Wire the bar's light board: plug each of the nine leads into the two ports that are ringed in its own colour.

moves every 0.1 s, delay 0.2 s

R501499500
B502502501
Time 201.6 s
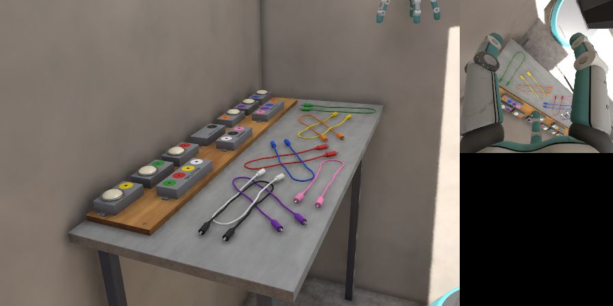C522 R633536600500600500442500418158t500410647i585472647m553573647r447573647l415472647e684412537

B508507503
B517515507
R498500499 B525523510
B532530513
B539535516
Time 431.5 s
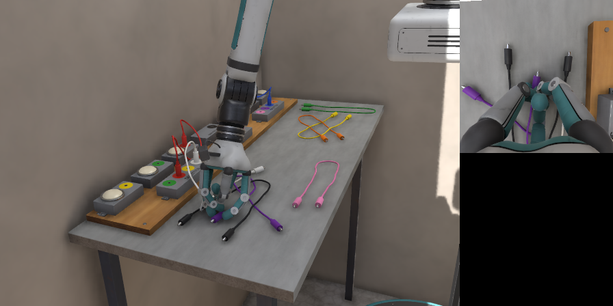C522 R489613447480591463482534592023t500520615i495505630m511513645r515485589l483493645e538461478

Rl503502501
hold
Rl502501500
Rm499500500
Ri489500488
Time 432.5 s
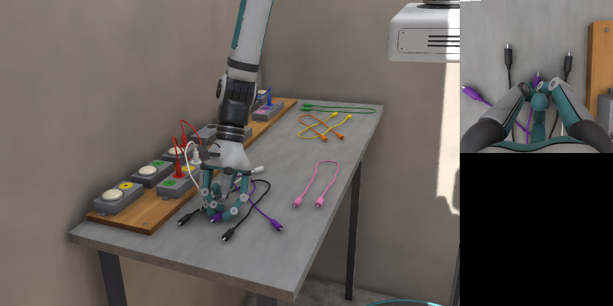C522 R489613447480591463481534592022t500520616i495505630m509513646r515485589l485495646e538461478

R525464497499504501500
R531466497500505500500
R527474498500504499500t500505493i489500488
R519484498
R510493499
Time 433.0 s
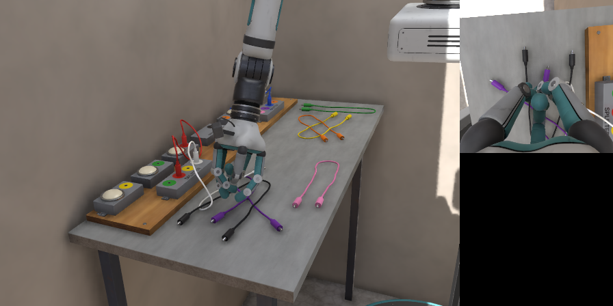C522 R498600446478590464486534593022t500520615i496505631m509513646r515485589l485495646e545447477

R504497500
hold
Rt500505494
Rt500495509i501496505m505507500l492497500
Rt500479525i513492511
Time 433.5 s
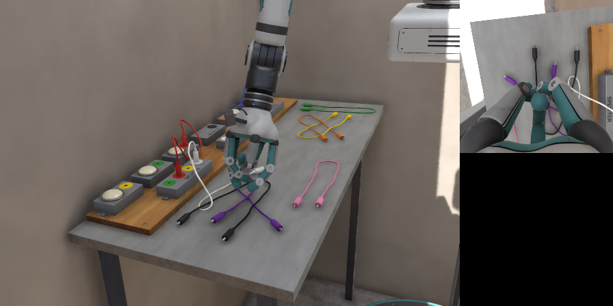C522 R503596446478591464488534593022t500520615i495505630m509513646r515485589l485495646e549443476

Rt500485511i510494506m505507499l492497499
Rt500486506i509497503m505508500l491497500
Rt500487505i510498502m506509501l489497501
Rt500487504i511498503m505507501
Rt500487503i512498503
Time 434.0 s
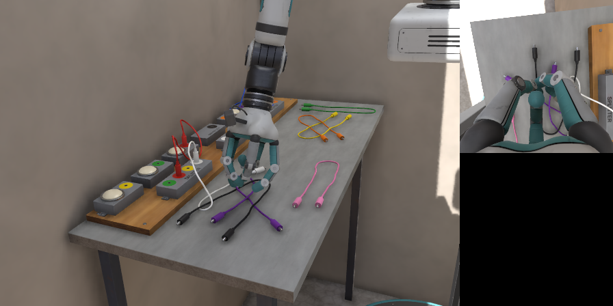C522 R503596446478591464488534593018t500504630i509496641m516522646r512483593l474491646e548443476

Rt500487503i512497503m502502500
Rt500482506i512496503
Rt500477511i512496502
Rt500482510
Ri505498501
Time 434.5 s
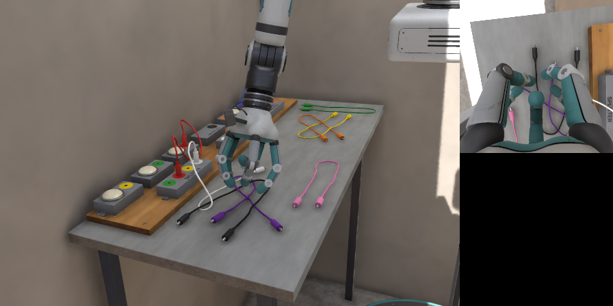C522 R503596446478591464488534593034t500480639i526492645m520528647r512483593l467490647e548443476

hold
Rt500509500
Rt500512502
Rt500522494
Rt500529483
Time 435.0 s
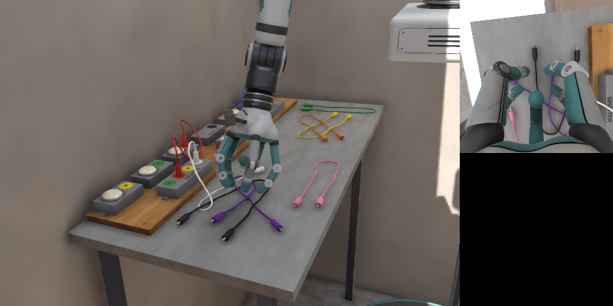C522 R503596446478591464488534593040t500471647i533489647m520528647r512483593l467490647e548443476

Rt500530479
Rt500523481
Rt500518483
Rt500517483
Rt500516483
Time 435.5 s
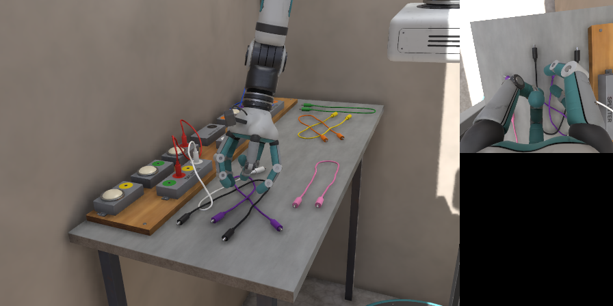C522 R503596446478591464488534593026t500508627i533489647m520528647r513483593l467490647e548443476

Rt500516482
Rt500516480
Rt500516479
Rt500516479
Rt500501503i491503501m494492500l509503501
Rt500510484i492503502m495493502l508502502
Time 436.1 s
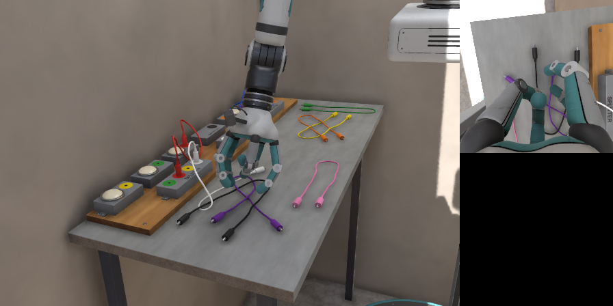C522 R503596446478591464488534593030t500516623i533489647m520528647r513486593l467490647e548443476

Rt500512476i483506493m495493501l508502501
Rt500512476i483506492m495493500l510503499
Ri484505491m494491498l511504498
Ri485505490
Ri485505489m497496499
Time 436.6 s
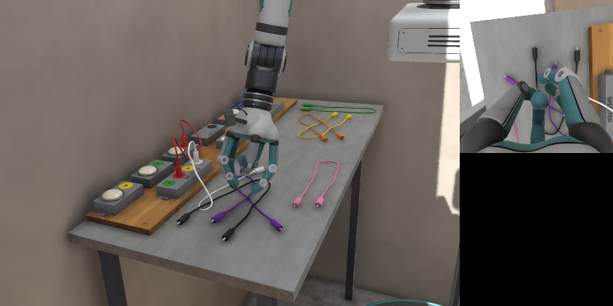C522 R503596446478591464488534593025t500518617i515496642m514519648r514486593l478493648e548443476

Ri486504489
Ri487504487
Ri488504487
Ri488504487
Ri488503486
hold
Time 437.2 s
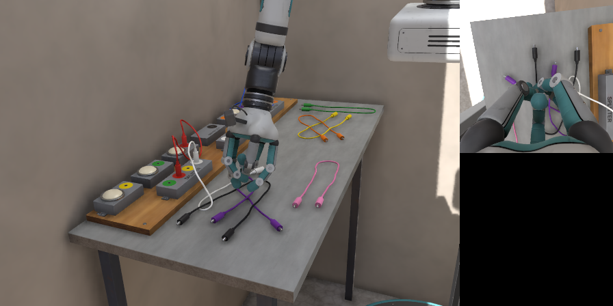C522 R503596446478591464488534593020t500518616i499501630m510513647r514486591l485495647e548443476

R501499500i488503487
R500501497
R497504494
R494509489
R491512485500499499500i488502487
R491513482500498499500
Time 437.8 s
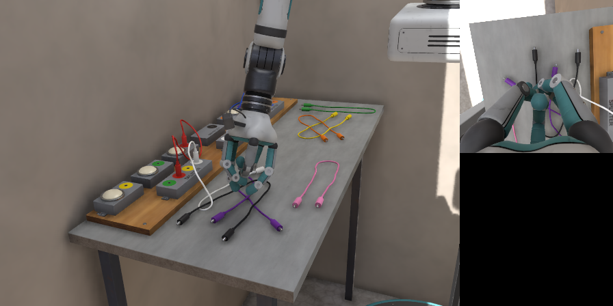C522 R502598444478591464488534593021t500519615i499502630m510513647r514486590l485495647e548444475

R490513482500498500500i488502487
R491514483500498501500i488502486
R491515484500498501500
R492515486500498501500
R493516488
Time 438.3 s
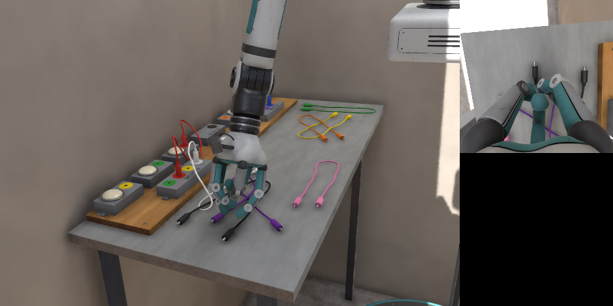C522 R496606434480591463485534593021t500519615i498502630m510513647r514486590l485495647e544452469

R496514493500499501500
R499510498
R501507501l499500500
R502506501
R502504501
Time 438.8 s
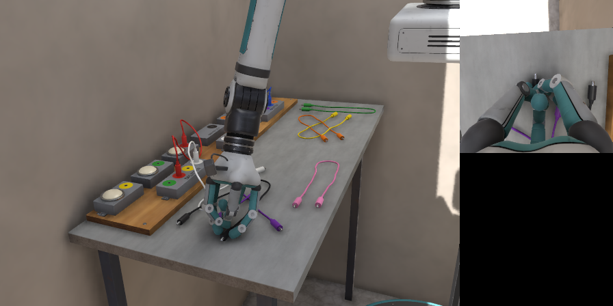C522 R493613430480591463483534593021t500519615i498502630m510513647r514486590l485495646e541461466

Rm499503502l497502502
Rm498505503l495503503
Rm497507503l493504503
Rm497509503l492505504
Rm498510503l491505504
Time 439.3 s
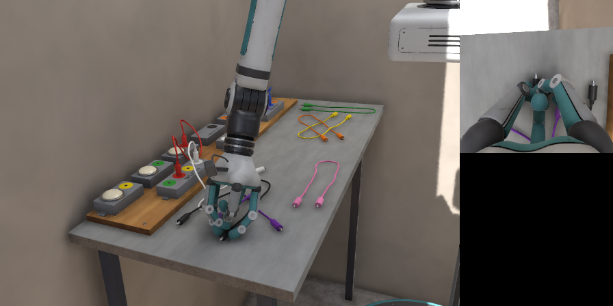C522 R493613430479591463483534592020t500520614i499503630m510511646r514486590l486494646e541462466

R502505501
Rt500505494i489501491m493490495l512504495
Rm490486490l517505490
Rt500506494m491488491l514505491
Ri488502489m491493493l510507493
